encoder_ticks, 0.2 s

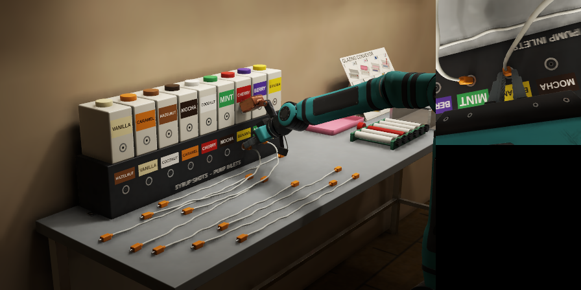R joints 17 -4 115 22 14 -25, 751 -192 88, 81 -15 -57, 19 98 0, 14. Camera -175 1549 700, 49 -82 -30, -86 -51 -2
2244,2005,3361,2304,2208,1758,14

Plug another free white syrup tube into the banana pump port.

2241,2017,3352,2310,2196,1753,0
